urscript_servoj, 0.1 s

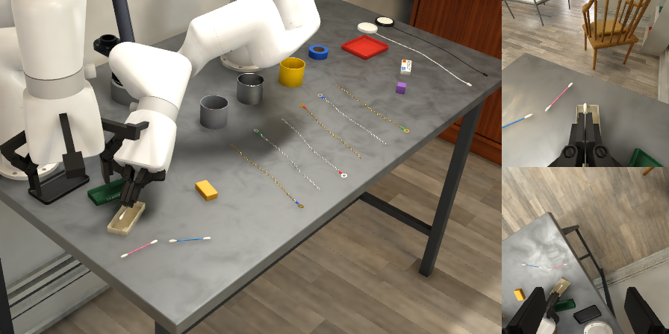R joints -51 -19 25 135 12 61 -4, 422 -477 231, 7 2 -100, -48 -88 -5, 89. L joints 25 77 69 105 35 -55 -85, 332 -295 57, 36 -74 -57, -90 -43 0, 1. Camera 1118 -951 855, -50 64 -58, 75 65 7
servoj([-0.8886, -0.3389, 0.4402, 2.3533, 0.2164, 1.0560, -0.0668]) # right
rq_move(0) # right
servoj([0.4446, 1.3429, 1.2076, 1.8287, 0.6163, -0.9541, -1.4801]) # left
rq_move(252) # left

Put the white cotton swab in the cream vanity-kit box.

servoj([0.4496, 1.3531, 1.2027, 1.8282, 0.6007, -0.9563, -1.4711]) # left
rq_move(255) # left
